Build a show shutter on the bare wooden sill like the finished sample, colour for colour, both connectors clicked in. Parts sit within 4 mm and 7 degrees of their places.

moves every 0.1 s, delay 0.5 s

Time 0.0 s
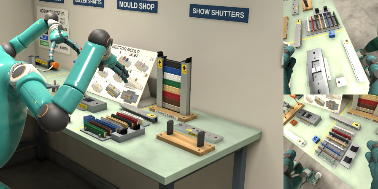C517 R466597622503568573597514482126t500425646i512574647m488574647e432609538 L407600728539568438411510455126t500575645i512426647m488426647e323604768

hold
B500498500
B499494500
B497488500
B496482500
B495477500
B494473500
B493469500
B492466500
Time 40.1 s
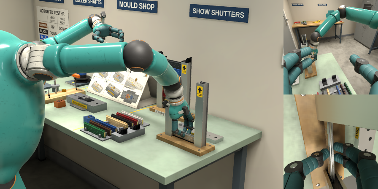C517 R540654616524595521569468564004t500490644i512511646m488511647e496563545 L466571673539520410408506462070t500544646i512457647m488457647e379590705

R479470487500499501500i500502499m500502499
R466470483499499502500t500498500
R457474488497499504500t500497501
R451481498496498505500
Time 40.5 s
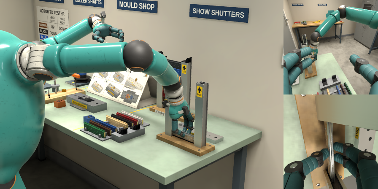C517 R540654616524595521569468564005t500489645i512512647m488512647e496563545 L466571673539520410408506462070t500544646i512457647m488457647e379590705

R449489509496498505500
R448495516496498505500t500498500
R449500521496498505500
R451503525496499505500
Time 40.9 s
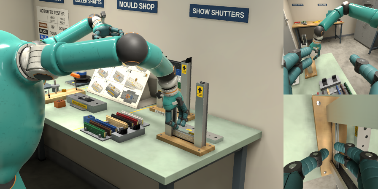C517 R529641611522595521569469565010t500487645i512514646m488514646e489553535 L466570673539520410408506462070t500544646i512457647m488457647e379590705

R452506527496500505500
R453508528496500504500e518515539
R452511529497500503500e517515544
R453511529497500503500e515517547
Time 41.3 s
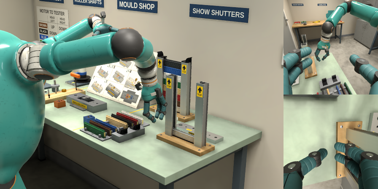C517 R507637615515598516569478569013t500485645i512515646m488515646e491553537 L466571673539520410408506462070t500544646i512457647m488457647e379590705

R454511529e510519552
R455515528498501502500
R456515529499502501500
R459517527499503501500
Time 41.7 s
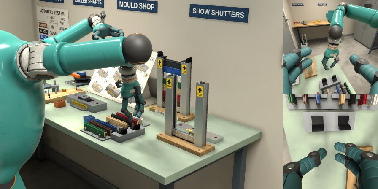C517 R486640626510599510570486570014t500484645i512515646m488515646e498560554 L466571673539520410408506462070t500544646i512457647m488457647e379591705

R471520518
R484522509500502500500
R494519503
R499514501
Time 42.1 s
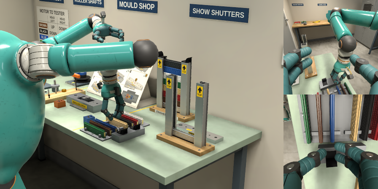C517 R465645638507600507571490570014t500484645i512515646m488515646e501570577 L466570673539520410408506462070t500544646i512457647m488457647e379590705

R501508500
hold
hold
hold
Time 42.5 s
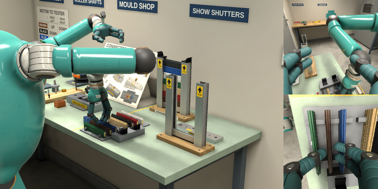C517 R455654645507600505573491568014t500484645i512515646m488515646e499578589 L466571673539520410408506462070t500544646i512457647m488457647e379590705

hold
Rt500499501
hold
hold
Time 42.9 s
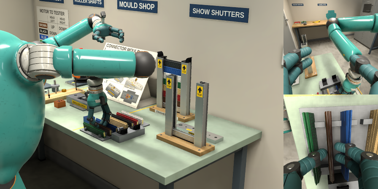C517 R455657645507600506573491568013t500485645i512515646m488515646e499579588 L466571673539520410408506462070t500544646i512457647m488457647e379590705

hold
Rt500498500
Rt500505500i500496500m500496500
R500501499
Ri500496500m500496500
R500501500t500501500i500499500m500499500
